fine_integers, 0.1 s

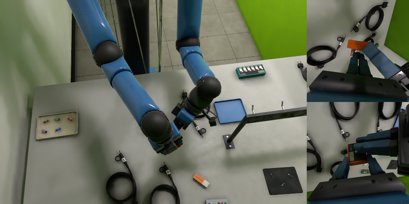R 626 102 161, -4 28 -96, -39 88 27, 54. L 581 102 157, 36 -55 -75, 70 -36 61, 9. Base. Camera 907 10 991, -48 5 -87, 9 100 1
62649,10209,16109,-6293,30295,4393,5445,58121,10216,15706,21350,11368,818,874,0,0,0

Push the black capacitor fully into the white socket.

62471,10078,16231,-6382,30427,4371,4465,58659,10639,15371,21355,11447,918,10,9,-3,1
